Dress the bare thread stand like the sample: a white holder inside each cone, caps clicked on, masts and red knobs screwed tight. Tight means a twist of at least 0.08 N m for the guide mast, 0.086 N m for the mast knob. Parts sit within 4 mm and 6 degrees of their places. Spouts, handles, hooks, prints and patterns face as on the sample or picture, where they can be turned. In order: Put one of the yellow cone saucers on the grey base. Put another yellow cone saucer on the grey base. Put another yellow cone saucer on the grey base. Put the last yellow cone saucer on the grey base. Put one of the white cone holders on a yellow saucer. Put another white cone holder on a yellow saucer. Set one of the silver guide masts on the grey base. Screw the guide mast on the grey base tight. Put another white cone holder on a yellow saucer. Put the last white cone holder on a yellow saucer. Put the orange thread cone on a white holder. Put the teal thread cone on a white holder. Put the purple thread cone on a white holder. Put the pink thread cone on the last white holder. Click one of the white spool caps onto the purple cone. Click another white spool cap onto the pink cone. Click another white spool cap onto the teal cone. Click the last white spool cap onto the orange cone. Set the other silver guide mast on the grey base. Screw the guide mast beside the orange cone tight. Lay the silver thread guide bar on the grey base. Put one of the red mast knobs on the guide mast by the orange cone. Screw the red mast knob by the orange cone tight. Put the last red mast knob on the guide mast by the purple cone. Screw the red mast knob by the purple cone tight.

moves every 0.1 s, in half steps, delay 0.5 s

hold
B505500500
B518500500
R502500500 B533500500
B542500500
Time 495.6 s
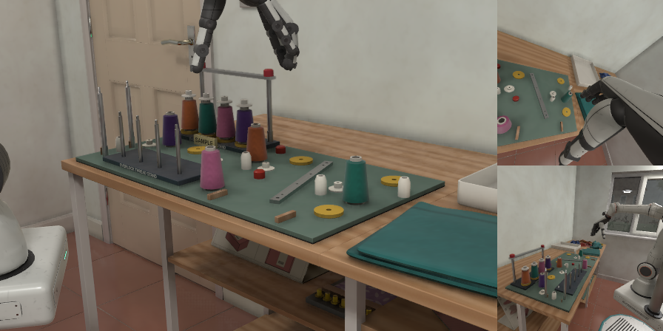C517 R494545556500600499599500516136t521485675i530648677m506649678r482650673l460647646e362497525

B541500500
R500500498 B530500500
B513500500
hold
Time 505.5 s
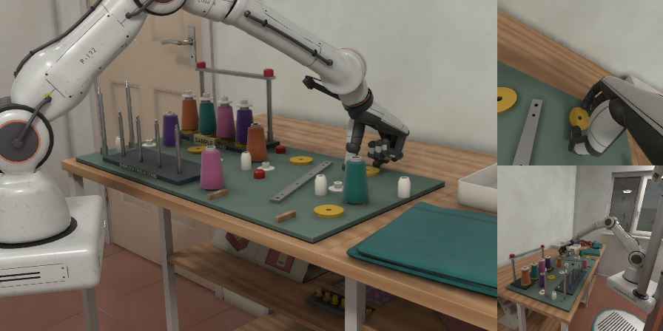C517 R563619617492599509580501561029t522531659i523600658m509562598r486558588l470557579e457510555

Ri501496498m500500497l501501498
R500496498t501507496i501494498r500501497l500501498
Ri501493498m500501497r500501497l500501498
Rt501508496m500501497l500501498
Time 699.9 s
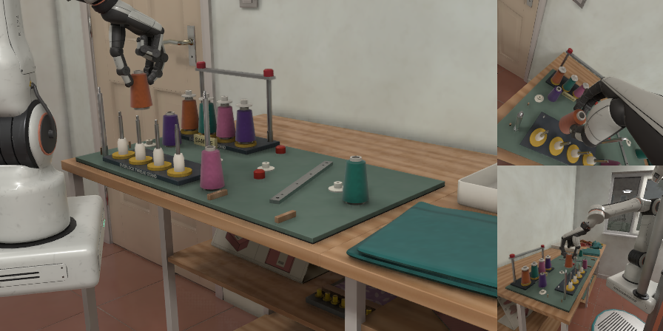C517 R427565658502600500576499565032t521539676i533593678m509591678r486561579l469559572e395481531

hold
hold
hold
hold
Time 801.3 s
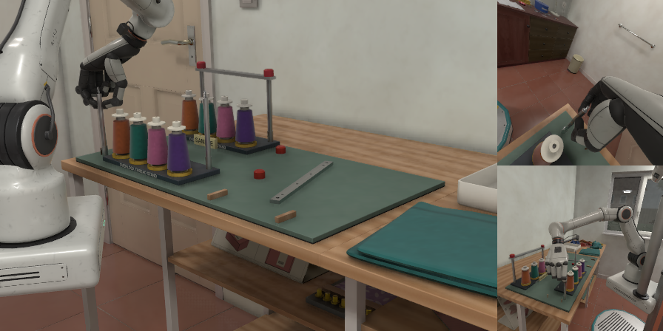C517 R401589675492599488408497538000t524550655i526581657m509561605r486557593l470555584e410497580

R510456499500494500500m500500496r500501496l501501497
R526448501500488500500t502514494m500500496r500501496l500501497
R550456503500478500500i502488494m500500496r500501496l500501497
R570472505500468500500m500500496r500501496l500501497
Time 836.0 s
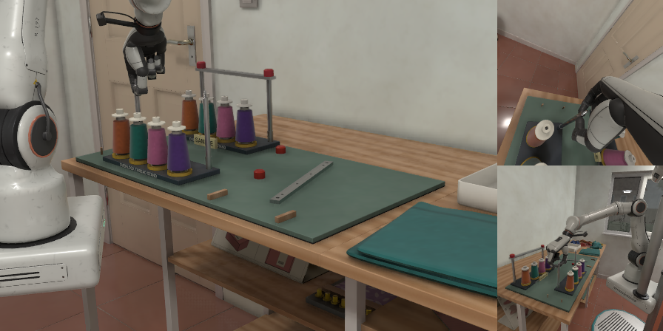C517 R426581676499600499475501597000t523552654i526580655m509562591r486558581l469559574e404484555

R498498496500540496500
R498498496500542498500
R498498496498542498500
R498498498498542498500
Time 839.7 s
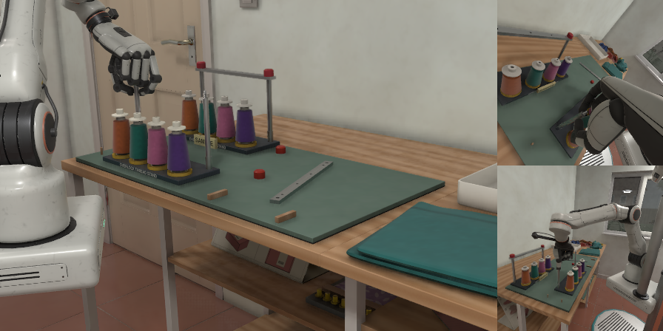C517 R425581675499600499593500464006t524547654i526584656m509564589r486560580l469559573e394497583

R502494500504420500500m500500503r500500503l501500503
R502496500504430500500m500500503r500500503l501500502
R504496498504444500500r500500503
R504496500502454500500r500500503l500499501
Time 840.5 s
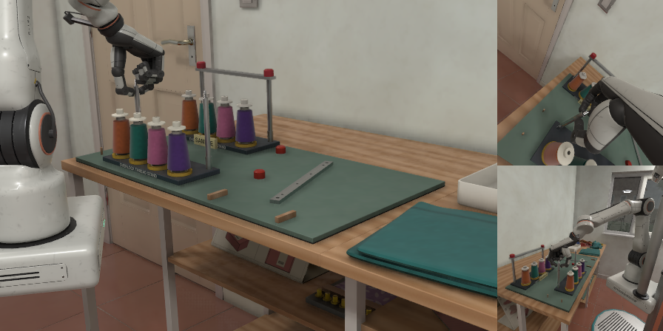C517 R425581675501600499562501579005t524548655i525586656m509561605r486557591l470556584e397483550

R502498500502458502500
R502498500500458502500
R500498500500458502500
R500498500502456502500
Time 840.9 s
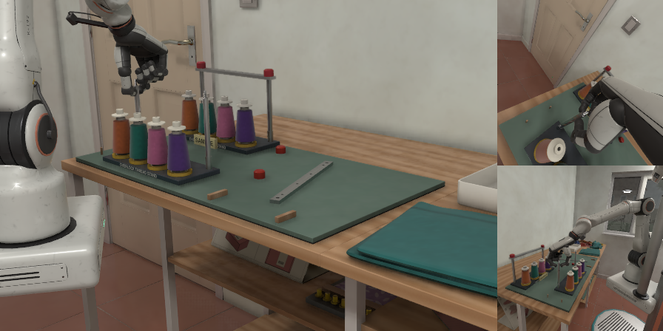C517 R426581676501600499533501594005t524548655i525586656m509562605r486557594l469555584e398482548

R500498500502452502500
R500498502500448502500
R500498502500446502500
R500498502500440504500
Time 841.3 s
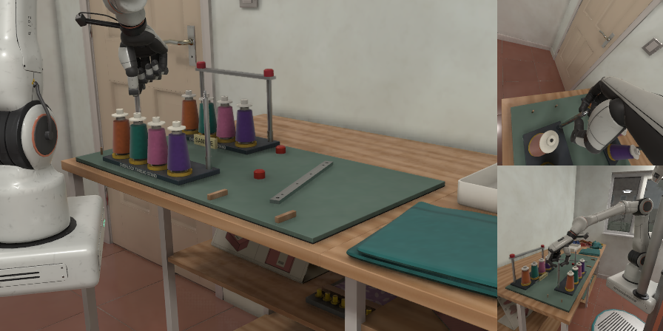C517 R426581676502600499503501600005t524548655i525586656m509562605r486557594l469555584e400483549

R498498500500428504500
R498500500500420502500
R496500500498414502500
R496498500498408502500
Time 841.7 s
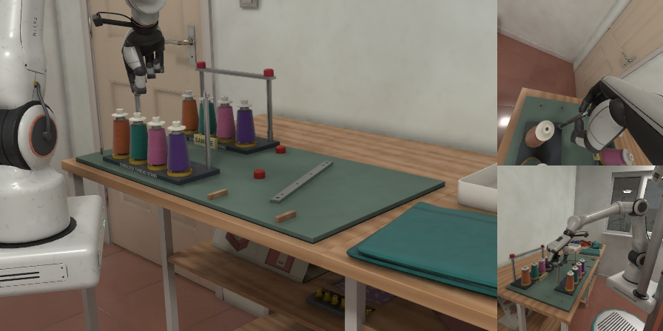C517 R426581676502600499467501594005t524548655i525586656m509562605r486557594l469555584e404484554

R496500500498408504500
R496500498496412504500
R496500498496418502500
R496500498496444502500
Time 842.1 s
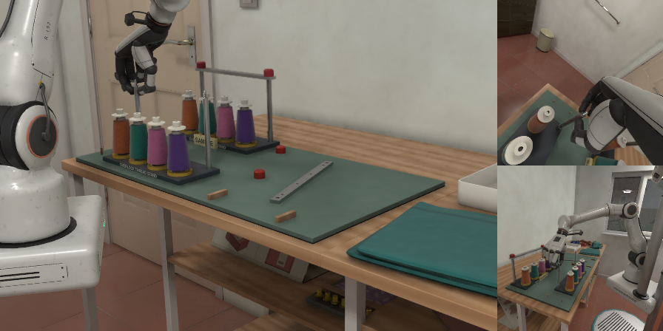C517 R425581677502600501423501563005t524548655i525586656m509562605r486557594l469555584e411489566

R498500498
hold
R498498498498500500500
Rt500502500i500499500
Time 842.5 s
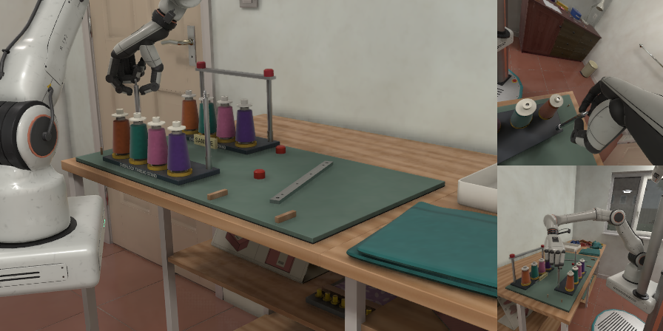C517 R425581677500600501400500501005t524548655i525586656m509562605r486557594l469555584e417502584

Rt500505500i500496500
R500498498500502500500
R500498498500506500500t500499500i500495500
R498498498500514500500t500501499i500500499r500500499
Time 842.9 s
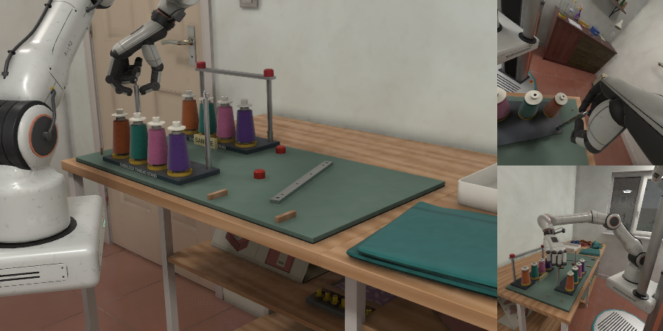C517 R424581677500600500401500485005t524548655i525586656m509562605r486557594l469555584e418508591

R500498498500538498500t501503498i501498498m500500496r500500496l501501497
R502498498500568498500t501505498i501498498m500499495l501501496
R502496496502586500500m500500495r500500496
R502496496504592500500t501505498i500497499m500500495r500500496l501501496
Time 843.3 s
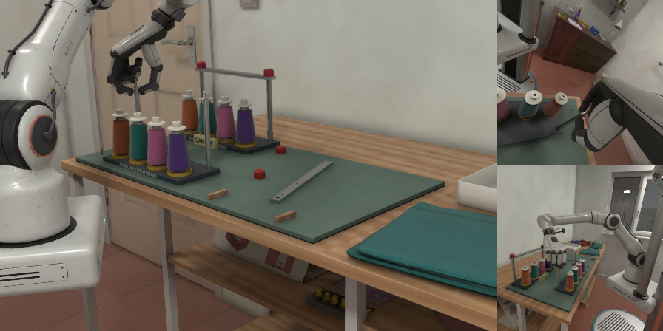C517 R424581677500600500401500485000t524550655i526582656m509562605r486557594l469555584e418509591

R502496496504594498500m500500496r500500496
R503494494504590498500m500500496r500501496l501501497
R503494494504584498500m500500496r500501496l500501497
R501496494504574496500t502505498m500500496r499501496l500501497
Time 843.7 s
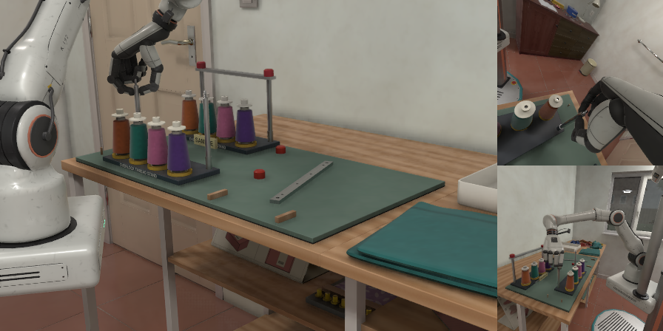C517 R425581677501600498402501521000t524551654i526581655m509561601r486557590l470556581e418502585

R501496494504564496500m500500496r499501496l500501497
R500496496504558496500
R500496496502554498500m500502498r500502498l500501498
R498496496500550498500
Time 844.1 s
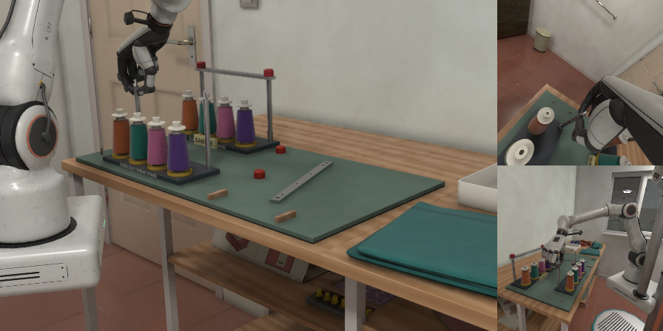C517 R426581677499600498437501578000t523551654i526580655m509561595r486558585l470557577e411490567

R498496496500544496500m500502498r500502498
R498496496502542496500
R498496496502540498500
R500496496500540498500
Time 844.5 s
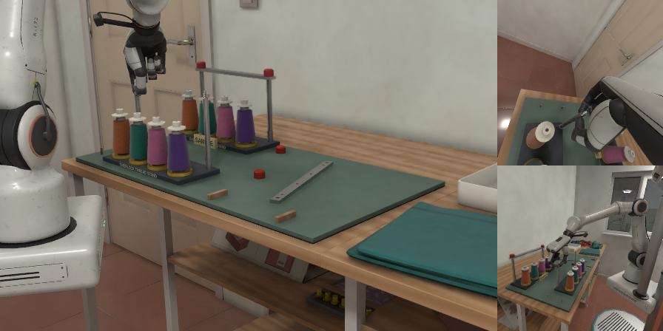C517 R426581676499600499480501598000t524551654i526581655m509562591r486559581l470559574e404484555

R500496496498542498500
R498496496500542496500
R498496496500542496500
R498496498500542498500
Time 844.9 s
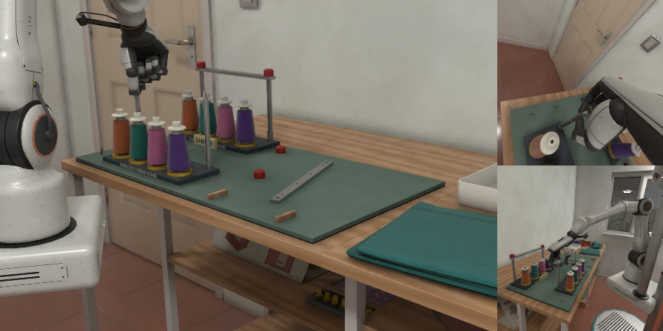C517 R426581676499600499514501599000t524552654i526581655m509564589r486561579l469560572e400483549

R500496498498544498500
R500498496498554498500
R498498496500570498500
R498496496500582498500
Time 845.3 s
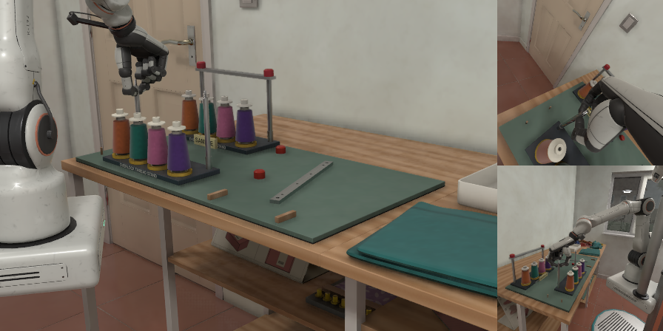C517 R426581675499600500543501590000t524552654i526581656m509564589r486561579l469560572e398482547

R498496498498588498500
R498498498496592498500
R498498498496594498500
R498498498496592498500
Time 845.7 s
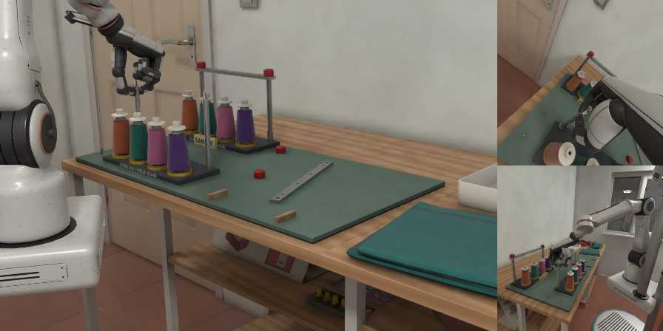C517 R426581675499600500574501567000t525552654i526581656m509564589r486561579l469560572e397483550

R498498500498592500500i501496499
R498498500498590500500
R498498500498588502500
R498500500498578502500
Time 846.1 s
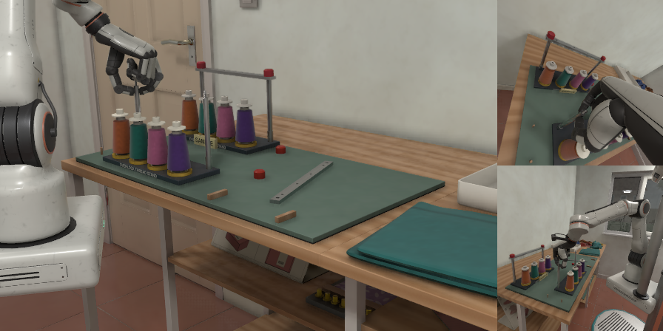C517 R425581675500600501600500507000t524552654i526581655m509564589r486561579l469560572e395487564

R500500500498570502500t500506498i500496498
R500498498498564502500
R502500498498544502500
R502500498
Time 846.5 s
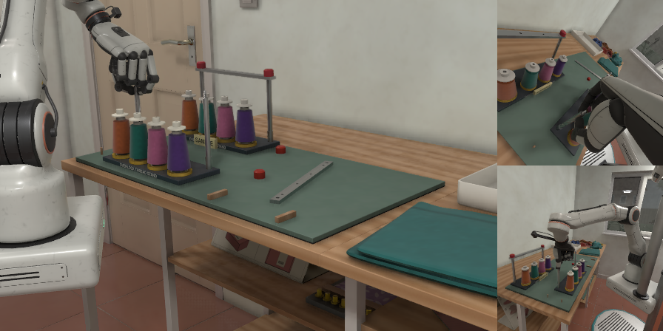C517 R424581675501600501582500443000t524551654i526580656m509564589r486561579l469560572e394498584

hold
R502500496500500500500
hold
hold
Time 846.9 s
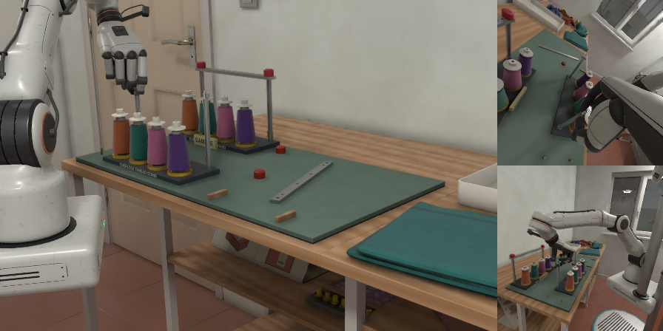C517 R424580675501600500544499410000t523551655i526580656m509564589r486561579l469560572e398511598

Rt502505498
Rt501502499i500499499
R502500498500496500500t500499500i500501500
R502500498500488500500
R502498496500466500500t500498500i500502500
R503498494502444500500t500498500i499502500
R503496494502430500500
R502496496502420500500t500499500i500501500
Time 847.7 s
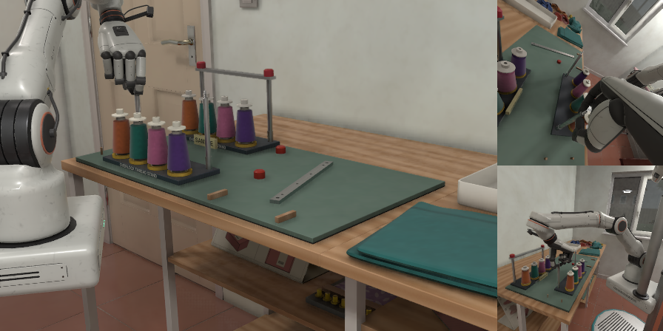C517 R424581675500600499540499409000t523551655i526580655m509564589r486561579l469560572e399514600

R502496498502412500500
R502494498502408500500
R502494498502408500500t501500500i500501500m500499505r500499502l501498503
R504496498502406500500i500502501m500498510r500499505l501497504
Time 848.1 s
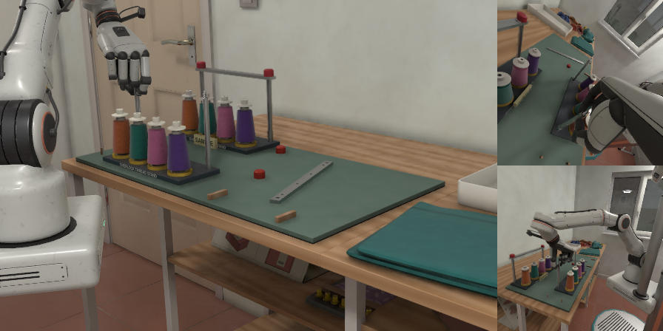C517 R424581675500600499561499421004t522548655i526582655m509564589r486561579l469560572e396508595

R504496498502406498500m500497511r500496507l501497508
R502494498504410498500t501501500m499500509r500498508
R502496498504416500500m500500503r500500505l500500505
R502496498504420502500m500500503r500500506l500500502
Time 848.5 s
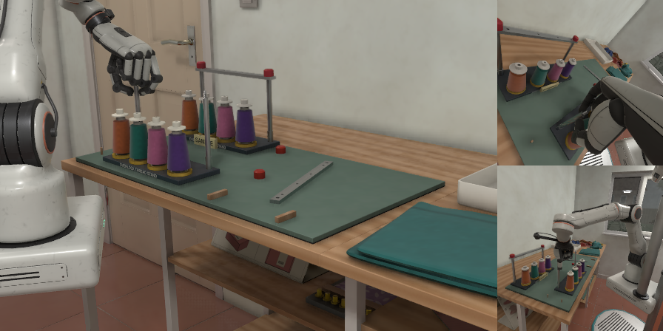C517 R425581675500600499596500473005t522547655i526583656m509564589r486561579l469560572e394494578

R502496500502428502500m500500503r500500503l500500503
R504494500504444500500r500500503
R504496500504454500500m500501502r500500502l501500502
R502496498502458500500
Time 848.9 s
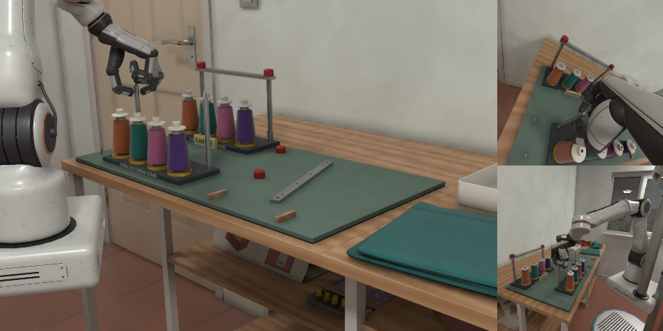C517 R425581675500600498591500541004t523547655i526585656m509561601r486557587l470556580e395485559

R502496500502456500500
R502498500502458502500
R502498500502460502500
R502498500502458502500
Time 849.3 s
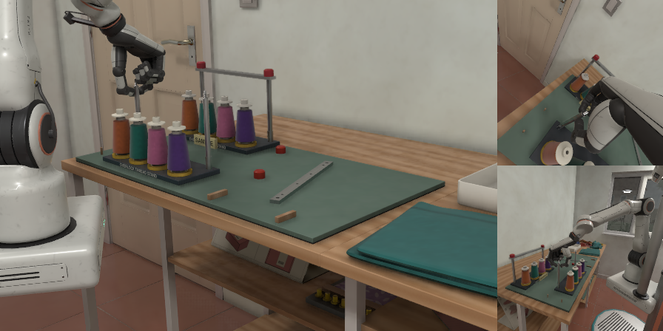C517 R426581675500600498558501581004t524548655i526585657m509561604r486558593l469556584e397483549

R502498500502458502500
R502498500500458502500
R500498500500458502500
R500498500500452502500
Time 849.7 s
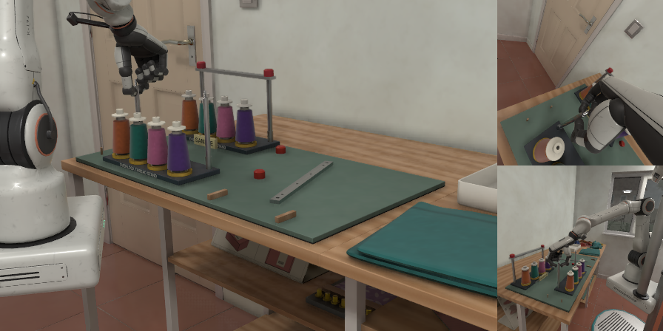C517 R426581676501600499529501596004t524548655i526585657m509562605r486557594l470556584e399482548

R500496500502446502500
R500498502502444502500
R498498502500440502500
R496498500498430502500
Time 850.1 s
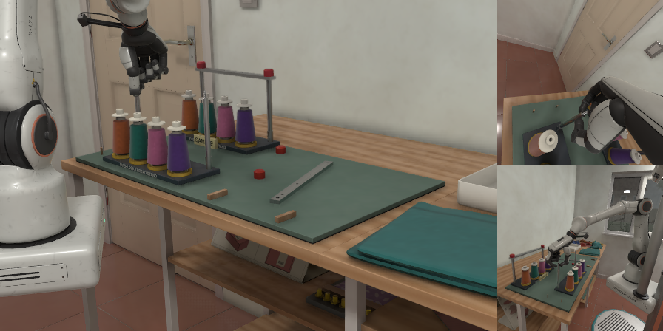C517 R426581676501600499499501600004t524548655i526585657m509562605r486557594l470556584e401483550

R498500500498420502500
R498500500498414504500
R498500500498410504500
R496500498498410504500
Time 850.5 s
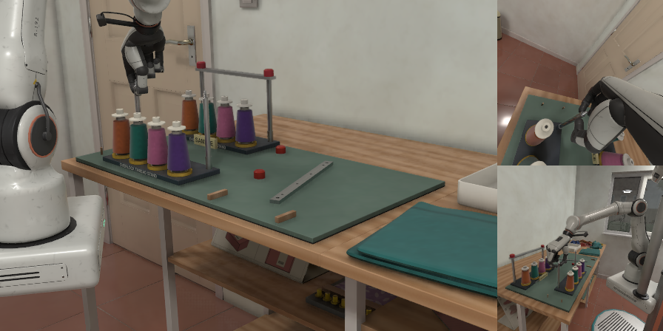C517 R426581677502600500461501592004t524548655i526585657m509562605r486557594l470556584e405485557

R496500498496412502500
R496500498496418502500
R494500497496446502500
hold
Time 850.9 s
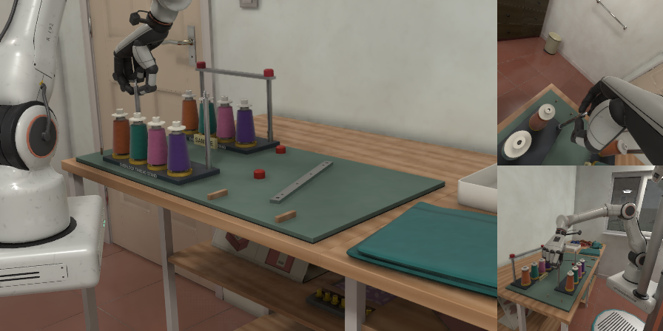C517 R425581677502600500417501556004t524548655i526585657m509562605r486557594l470556584e413492571

R498498498496496500500
hold
hold
Rt501502500i500498500
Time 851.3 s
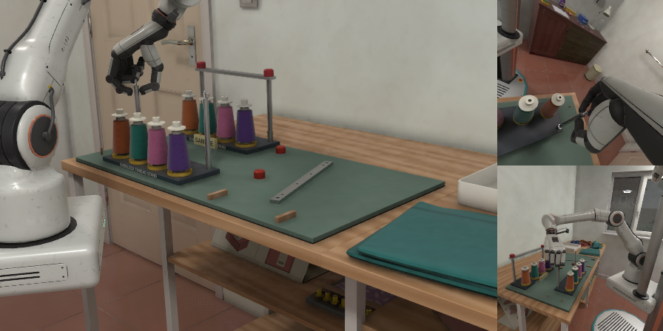C517 R425581677500600501400501494004t524548655i526585657m509562605r486557594l470556584e418505588

R500498496500502500500t500505500i500495500
R500498496500508500500t501500500
R500498498500518500500t501501499i500500499r500500499
R500498498500544500500t501503498i500499498m500500496r499500496l500500497
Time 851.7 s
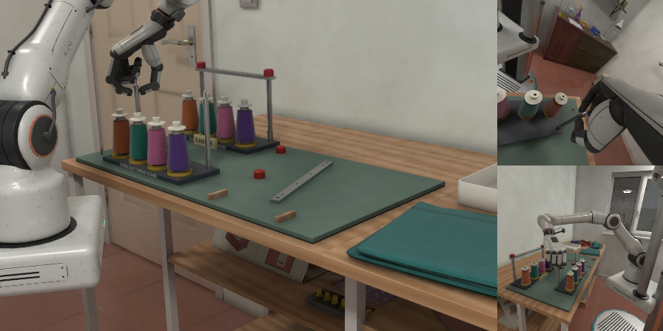C517 R424581677500600500401500484004t524548655i526585657m509562605r486557594l470556584e418508591

R502496498500572500500t500505498i500498498l501500496
R502496496502588500500m500500495r500500496
R502496496504594498500t501505498i501497499m500500495r500500496l501501496
R502494496504592498500r500500496
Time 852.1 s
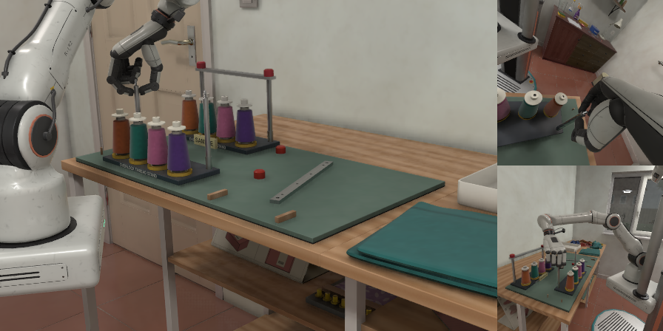C517 R424581677500600499401500487001t524550655i526582657m509562605r486557594l470556584e418508591

R503494494504588498500m500500496r500501496l500501497
R501496494504582498500t502505498i500497499m500500496r500501496l500501497
R501494494504572496500m500500496r500501496l500501497
R500494496504562496500m500500496r500501496l500501497
